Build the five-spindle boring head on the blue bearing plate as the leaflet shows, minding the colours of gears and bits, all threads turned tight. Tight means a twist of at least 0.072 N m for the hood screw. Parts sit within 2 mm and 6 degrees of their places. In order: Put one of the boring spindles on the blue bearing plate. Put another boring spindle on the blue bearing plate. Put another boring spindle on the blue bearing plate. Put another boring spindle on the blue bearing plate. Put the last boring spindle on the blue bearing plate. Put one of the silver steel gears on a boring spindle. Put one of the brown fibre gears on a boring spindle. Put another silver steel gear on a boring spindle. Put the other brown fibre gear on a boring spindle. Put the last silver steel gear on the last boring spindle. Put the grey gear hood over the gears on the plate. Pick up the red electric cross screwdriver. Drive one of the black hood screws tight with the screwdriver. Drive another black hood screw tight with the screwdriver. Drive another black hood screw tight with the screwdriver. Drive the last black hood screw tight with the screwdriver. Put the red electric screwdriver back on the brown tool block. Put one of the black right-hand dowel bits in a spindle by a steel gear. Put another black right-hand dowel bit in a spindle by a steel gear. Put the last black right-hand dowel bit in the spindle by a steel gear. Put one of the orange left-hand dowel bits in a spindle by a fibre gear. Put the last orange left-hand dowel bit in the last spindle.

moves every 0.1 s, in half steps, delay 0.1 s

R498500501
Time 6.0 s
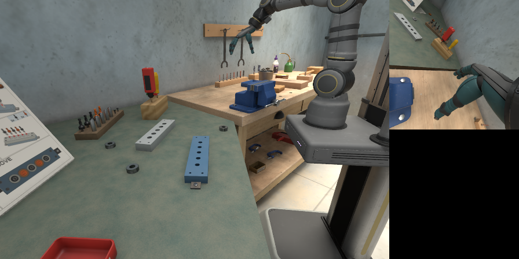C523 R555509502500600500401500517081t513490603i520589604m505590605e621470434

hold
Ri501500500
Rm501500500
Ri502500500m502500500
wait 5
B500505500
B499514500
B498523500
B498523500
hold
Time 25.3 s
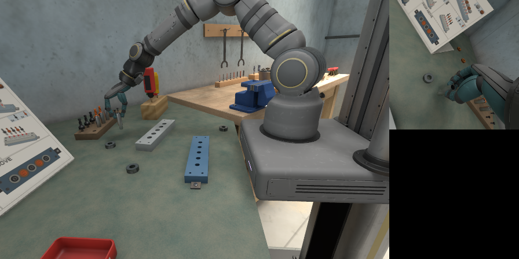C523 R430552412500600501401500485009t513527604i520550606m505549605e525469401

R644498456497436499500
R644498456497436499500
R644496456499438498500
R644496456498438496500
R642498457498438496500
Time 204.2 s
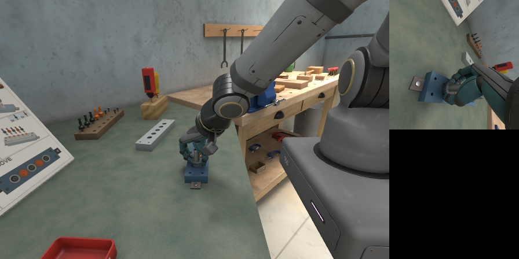C523 R496567358515596521419500558025t513520604i520558605m505557605e556468299

Rt501506499i500497499m500498499
Rt500502500i500499500m500499500
Rt500499500i500501500m500501500
Rt500499500i500502500m500502500
Rt500498500i500502500m500502500
Rt500498500i500503500m500503500
Rt500495500i500506500m500506500
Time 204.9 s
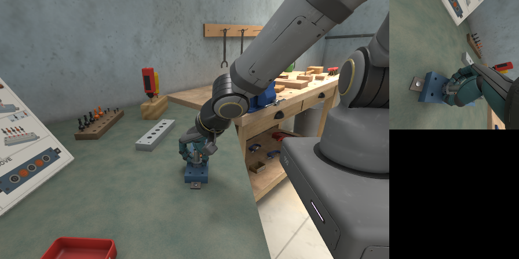C523 R496567358515597521419500558029t512518605i521560605m505559605e556468299

Rt500494500i500507500m500508500
R501500502m500506500
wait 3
Ri499500500
hold
hold
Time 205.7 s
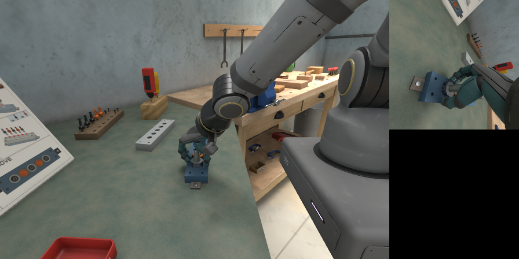C523 R496568358515597521419500558043t512512605i520567605m505567605e556468299

hold
R499490503t500497500i500503500m500503500
R499474503t500492500i500508500m500508500
R498448501t500486500i500513500m500513500
R497426503t501487500i500512500m500512500
R485406521498496501500
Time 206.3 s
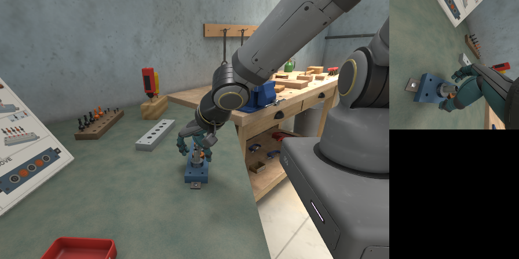C523 R496562358515597521419500558063t512502605i520577605m506577605e559466299

R473402546496494502500
R459432573493488503500
R450470590491486504500
R444498596489484505500
R446504589490486506500e449486607
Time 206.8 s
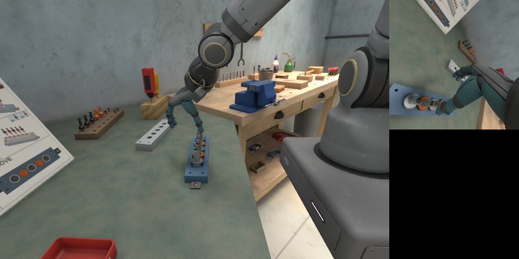C523 R489547370512598518415501552074t513496605i520582605m506582605e563457314

R451504581492486506500e454496594
R453506575492486506500e458504582
R451508581492486506500e457512585
R449512586490486506500e455520585
R446512589490484506500e455528590
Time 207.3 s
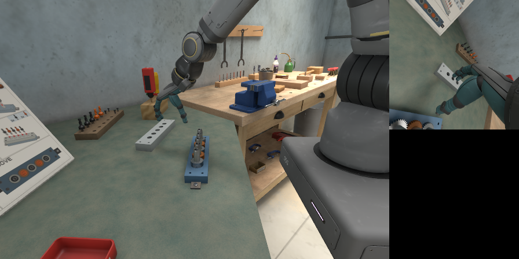C523 R479549386508599512410502544074t513496605i520582605m506582605e552456335

R439514599488482507500e451540596
R433516610486480508500e446556604
R436522606484482509500e448566599
R444528590486484508500
R462530561492490506500
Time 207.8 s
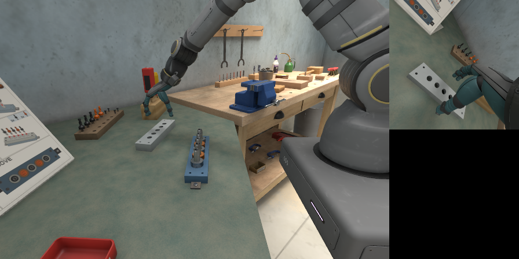C523 R465552410502600503405501530074t513496605i520582605m506582605e541466355

R477528533
R490520513499498503500
hold
hold
hold
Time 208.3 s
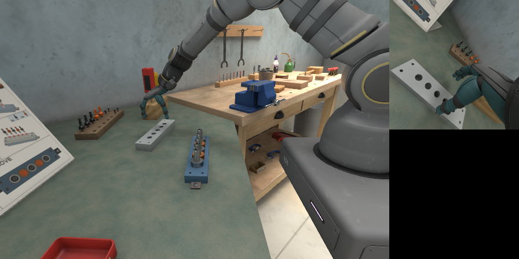C523 R461556417500600500404500527074t513496605i520582605m506582605e536474364

hold
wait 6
R501508497t500502500i500499500
R503520497t500507501i500496501m500496500
R504538494t500501500i500498500m500498500
R504552494t500504500i500497500m500497500
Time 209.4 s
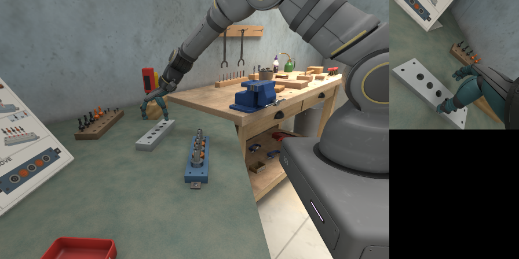C523 R461559416500600500404500527068t513499605i520580606m505581605e536474364

R502558495t500513501i500493501m500494500
R502554499t500501500i500499500m500498500
R502544499t499496499i500502500m500501500
R500532500m500503500
R500520500t500496499
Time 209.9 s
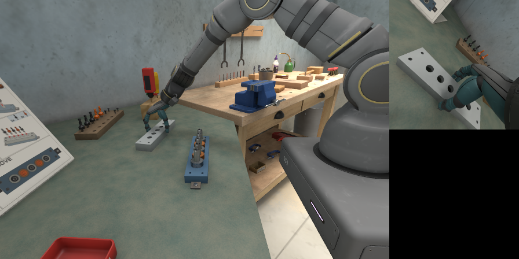C523 R461569416500600500404500527062t513503605i520577606m505577605e535478368

hold
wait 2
Rt500503500i500499500m500497500
Rt500506500i500497500m500495500
Rm500495500
Rt500506500i500497500m500495500
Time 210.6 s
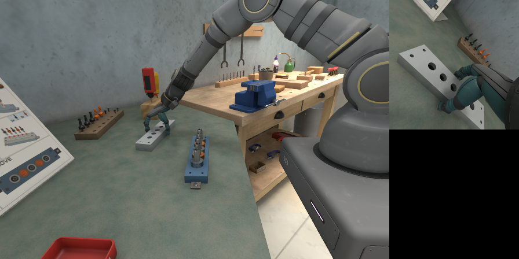C523 R461572416500600500404500527061t513503604i520577606m505576605e535479369

Rt500505500i500497500m500495500
Rt500505500i500497500m500500499
Rt500505500i500497500m500501500
Rt499500500i500497500
Rt500509500m500494500
Rt501519498i500492500m500489499
Rt502528494i499487499m500485497
hold
Rt502528494i499486499m499485497
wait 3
R500496500
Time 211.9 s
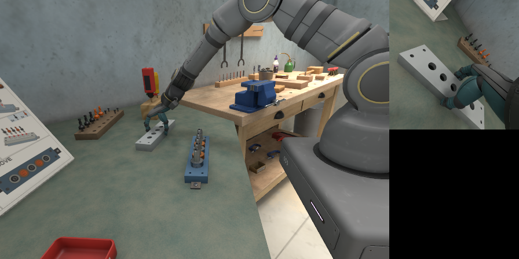C523 R461572415500600500404500527050t513510605i520573605m505573605e535479369

R500492500
R500486500
R500478500
R503466497
R507456491
R524444473500496500500
